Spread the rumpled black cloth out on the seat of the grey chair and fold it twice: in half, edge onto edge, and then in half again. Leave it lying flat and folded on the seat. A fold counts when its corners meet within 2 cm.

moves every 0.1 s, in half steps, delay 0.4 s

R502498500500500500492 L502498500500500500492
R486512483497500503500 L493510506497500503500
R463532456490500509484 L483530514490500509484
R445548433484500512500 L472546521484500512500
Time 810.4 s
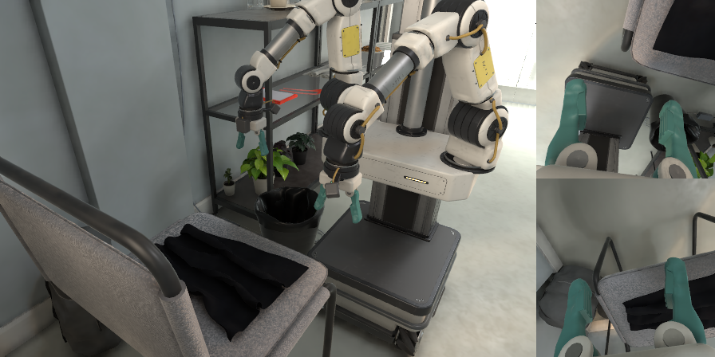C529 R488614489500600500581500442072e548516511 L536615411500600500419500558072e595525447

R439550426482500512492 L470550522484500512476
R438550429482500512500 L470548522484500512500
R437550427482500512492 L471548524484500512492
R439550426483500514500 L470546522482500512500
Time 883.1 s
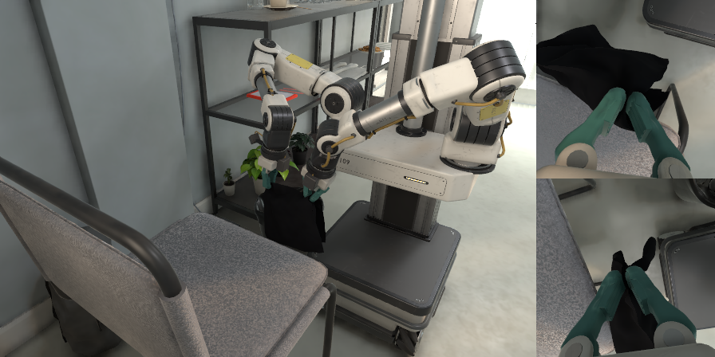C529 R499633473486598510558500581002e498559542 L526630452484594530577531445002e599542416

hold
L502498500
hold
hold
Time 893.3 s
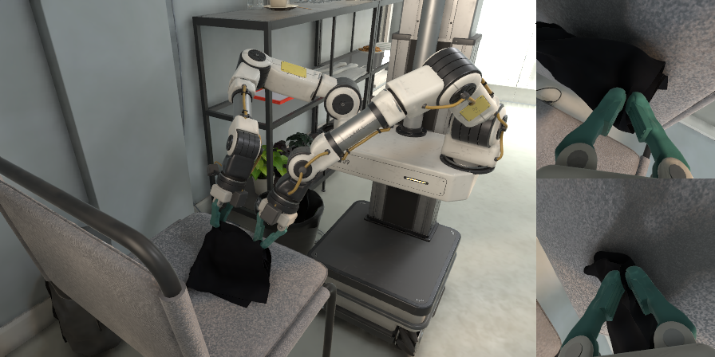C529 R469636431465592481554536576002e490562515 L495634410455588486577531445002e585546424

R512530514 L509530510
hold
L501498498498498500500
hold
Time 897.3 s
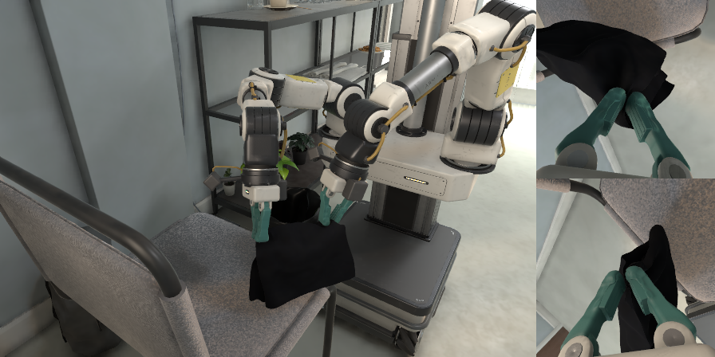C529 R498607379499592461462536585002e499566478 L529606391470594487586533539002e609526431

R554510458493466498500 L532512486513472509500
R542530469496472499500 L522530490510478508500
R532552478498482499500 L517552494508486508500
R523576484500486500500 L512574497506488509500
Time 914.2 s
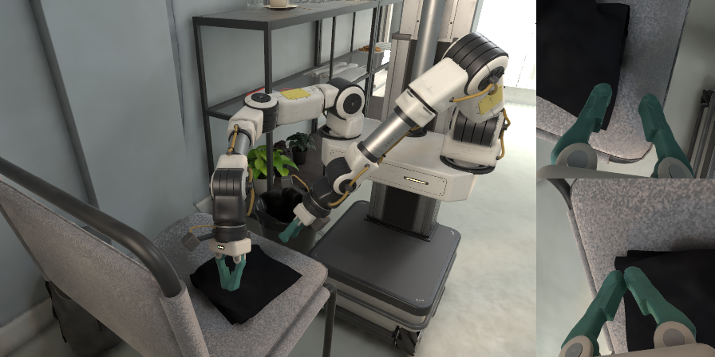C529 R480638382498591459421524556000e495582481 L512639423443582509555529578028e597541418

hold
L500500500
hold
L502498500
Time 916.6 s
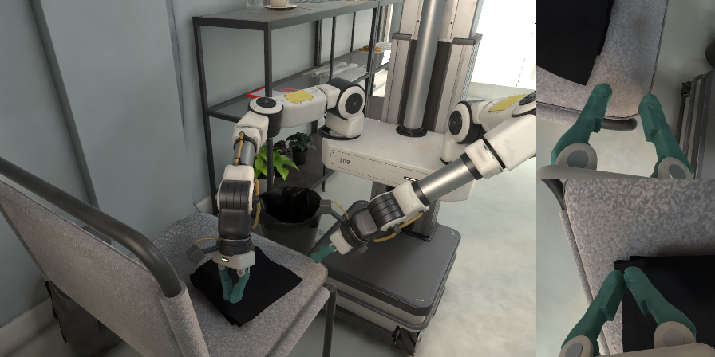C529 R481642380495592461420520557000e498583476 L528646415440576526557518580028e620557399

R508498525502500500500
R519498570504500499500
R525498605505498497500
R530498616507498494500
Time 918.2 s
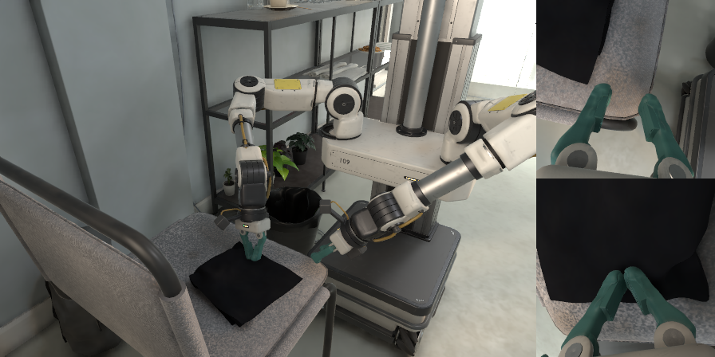C529 R490653419500594466421521557000e486579512 L528646415440576526557518580028e620557399

R475498516
R488498509
hold
hold
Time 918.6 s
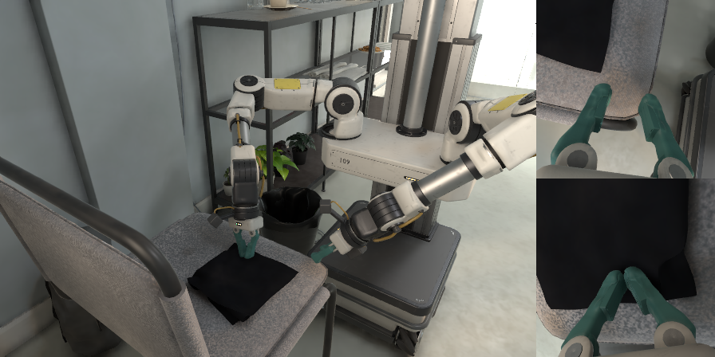C529 R485654423500594466420521557000e486579515 L528646415440576526557518580028e620557399

R500476500
R497456495
R487450472499500502500
R477460446497500503500
R465474422495500503500
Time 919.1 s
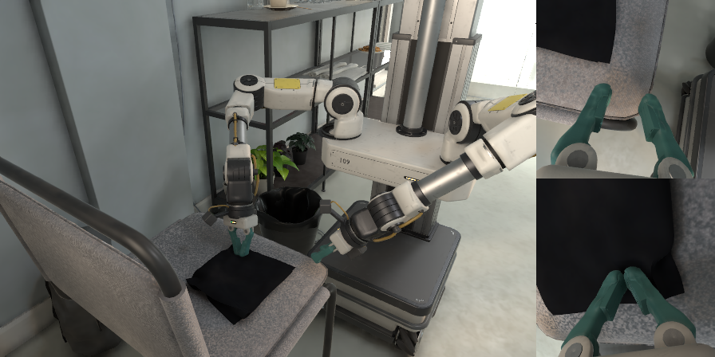C529 R482654425500594466421521557000e486579517 L528646415440576526557518580028e620557399

R460488409
R460504411
R465516424499502502500
R476530452
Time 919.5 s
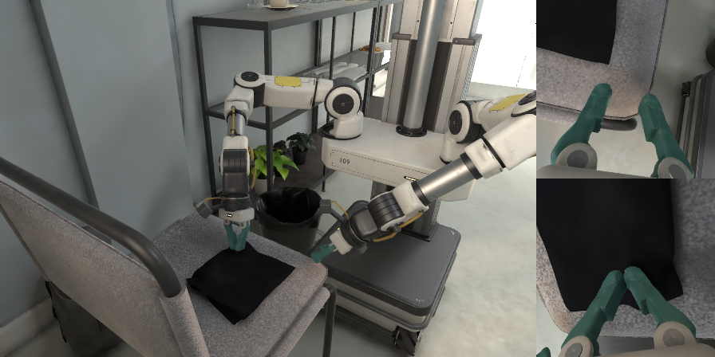C529 R479645419499594465420520557000e486577513 L528646415440576526557518580028e620557399

R489538480
R495536495
R496526501
R495514505
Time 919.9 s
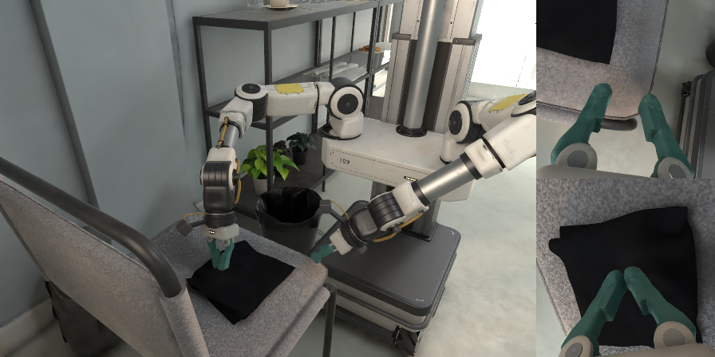C529 R472645404499593464420521557000e488581497 L528646415440576526557518580028e620557399

R492504508
R484498512
R482498512
R488498511
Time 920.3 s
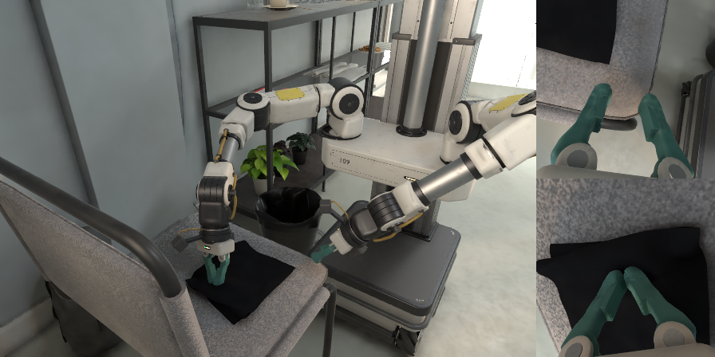C529 R470653400498593464421521557000e489586493 L528646415440576526557518580028e620557399

hold
hold
hold
hold
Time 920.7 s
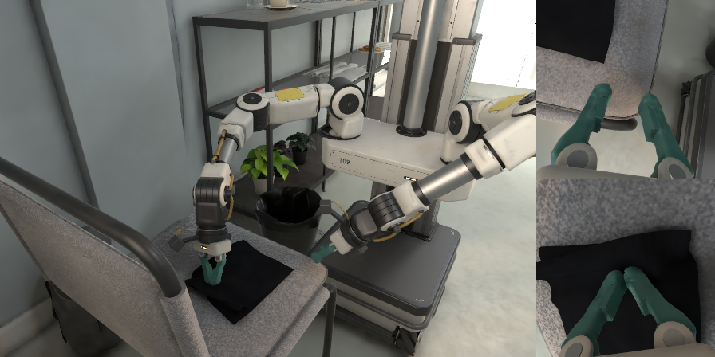C529 R467654402498593463420520557000e489586494 L528646415440576526557518580028e620557399

R500472502e499494502
R499444506500500500514e495480512
R500424525502500501500e493466530
R499420548505500503529e491458547
R499422572505498505500e492448568
R499432591507498504516
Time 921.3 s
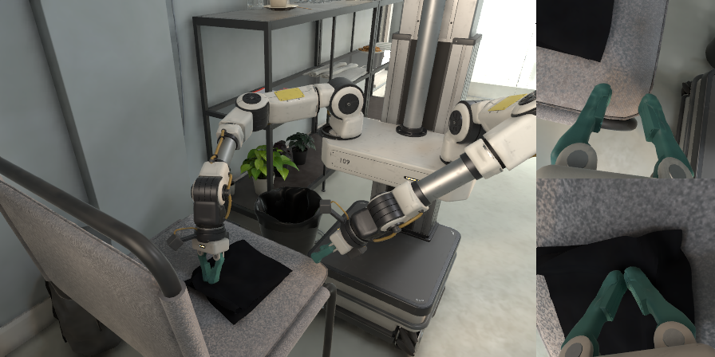C529 R466652402498593463421520557000e489586495 L528646415440576526557518580028e620557399

R502444600509500504500
R504458602509500504511
R506468601509500504500
R508472603509500504511
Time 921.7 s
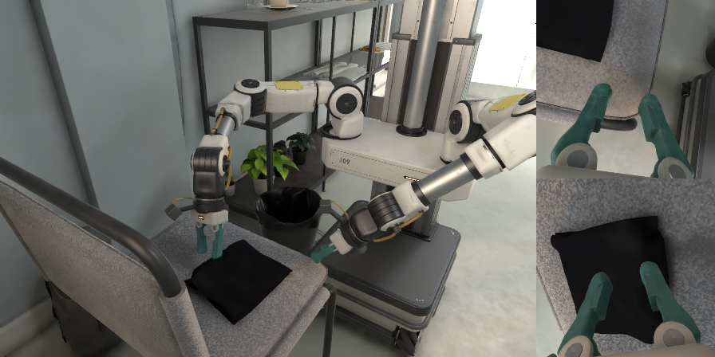C529 R466637411496594465420517557029e487577504 L528646415440576526557518580028e620557399

R512476608509500504500
R513480612509498502511
R514486618511498502500e541484593
R515490614509500504500e546488588
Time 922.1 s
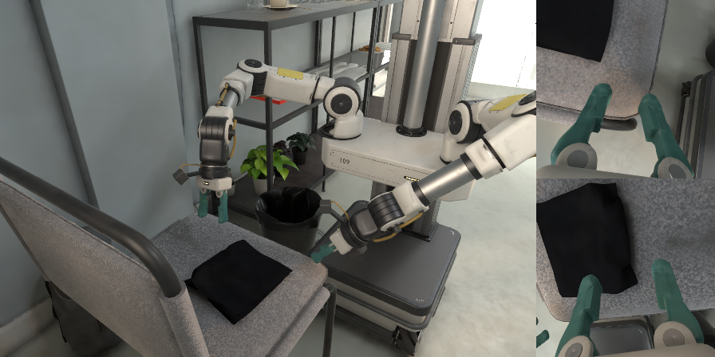C529 R466628431492595470419512558050e488568522 L528646415440576526557518580028e620557399

R512494575507500502500
R506498532
hold
hold
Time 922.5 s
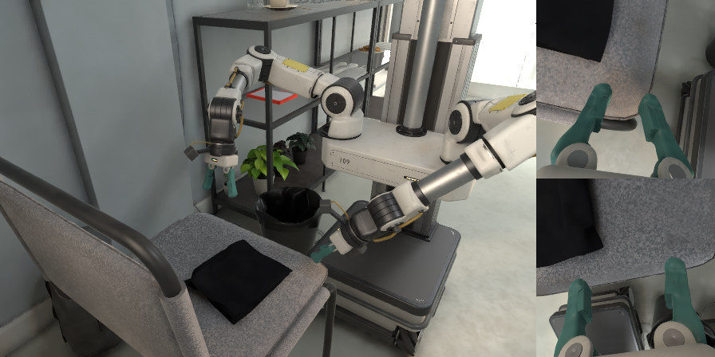C529 R468624453490596475419506558072e495563540 L528646415440576526557518580028e620558399

hold
L480498494503500505512
L458498487509502510523
L445498484510504514500
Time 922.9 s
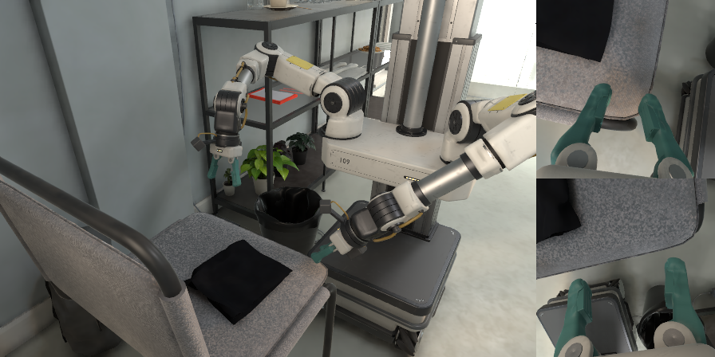C529 R470623462489597478419504558072e499562548 L528646415440576526557518580028e620557399

L443496485510504514533
L445496484510502514500
L445496484510502514534
L445496484510502514500
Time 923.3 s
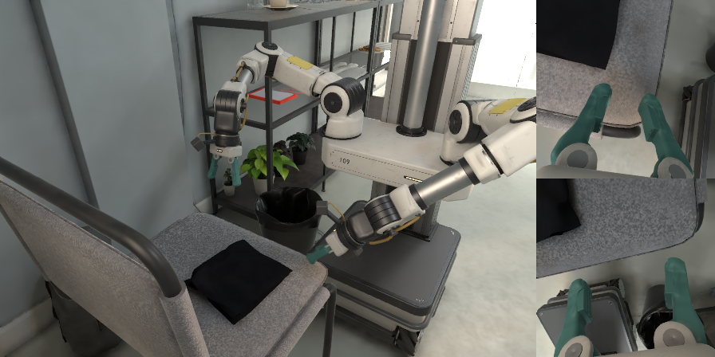C529 R470623462489597478419504558072e499562548 L524646414438573528557517580028e620562398

L449496485507502513500
L467498491504500509500
hold
hold
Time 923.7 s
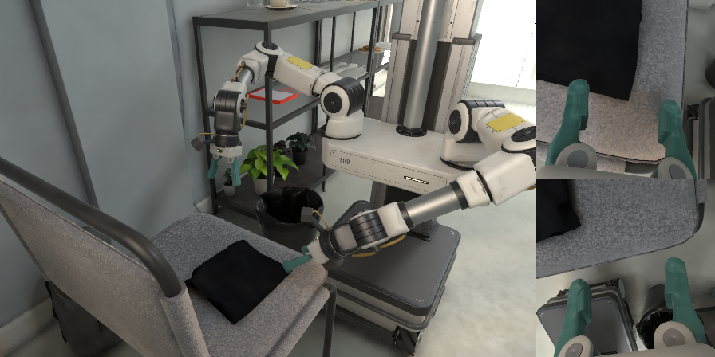C529 R470623462489597478419504558072e499562548 L514646411433566534557517580068e617575395

hold
L500498500
L518486500497500497500
L554466501493498489500
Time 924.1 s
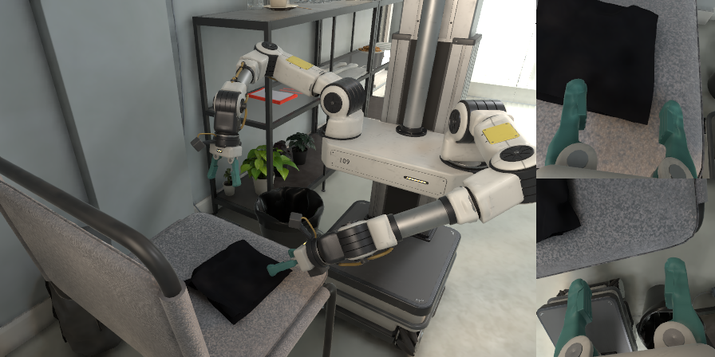C529 R470623462489597478419504558072e499562548 L505646409429560537557518580071e614583395

L584448500488496482500
L595444502485496479500
L595444502484496477500
L595446502486496477500
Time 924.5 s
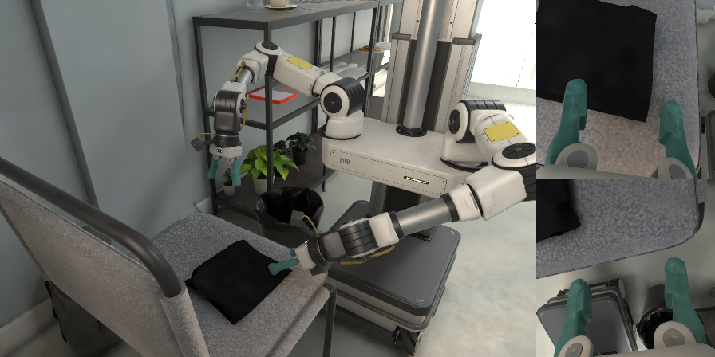C529 R470624462489597478419504558072e499562548 L507644409430561536557518580071e614581395

L597446501487496479500
L597446501487496479500
L577458502489498482500
L542478502493500489500
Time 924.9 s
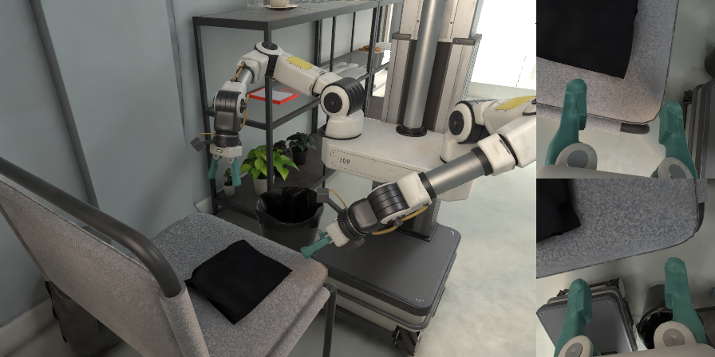C529 R470623462489597478419504558072e499562548 L526633409438574527557518580071e625558399

hold
hold
hold
hold
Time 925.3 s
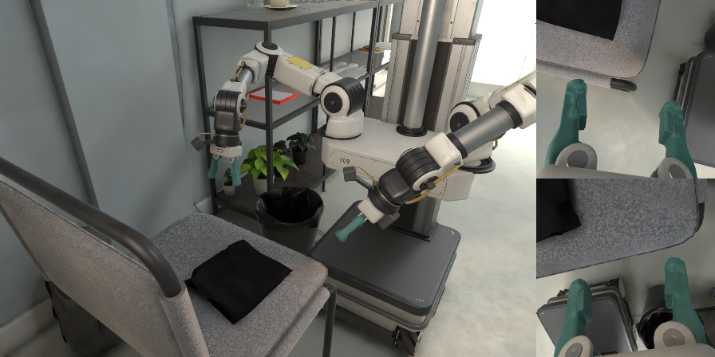C529 R470623462489597478419504558072e499562548 L542624409447583518557518580071e635540410

hold
hold
hold
hold
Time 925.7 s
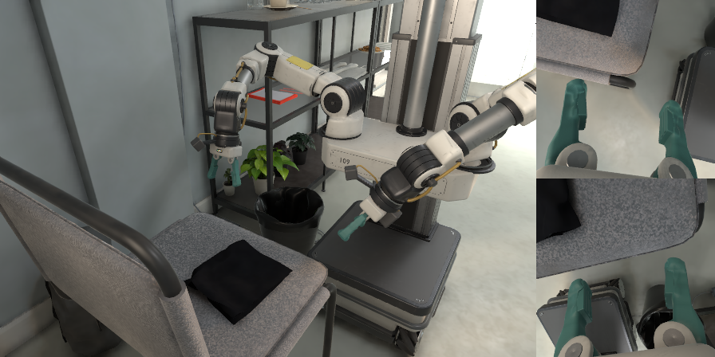C529 R470623462489597478419504558072e499562548 L543624409448584518557518580071e635539411

hold
hold
hold
hold
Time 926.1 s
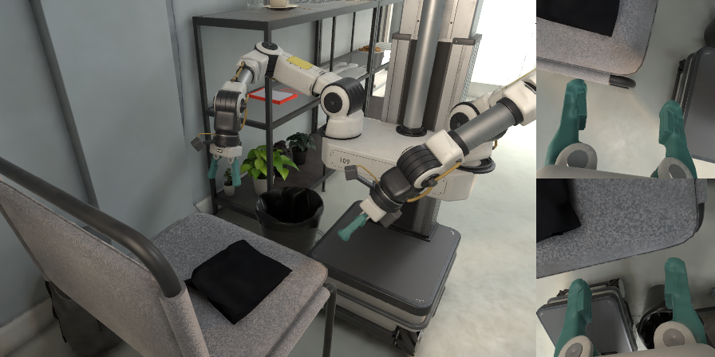C529 R470623462489597478419504558072e499562548 L543624409448584518557518580071e635539411

hold
hold
hold
hold
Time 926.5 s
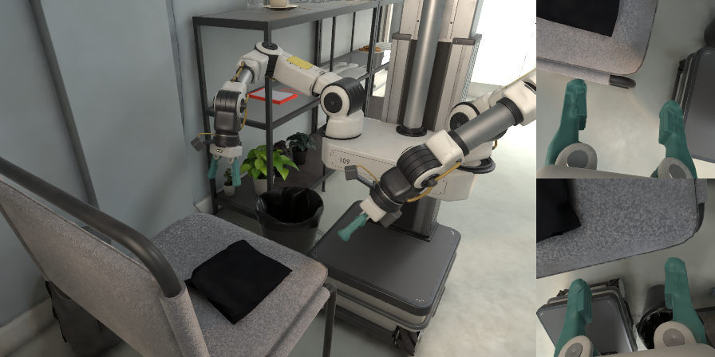C529 R470623462489597478419504558072e499562548 L543624409448584518557518580071e635539411

done
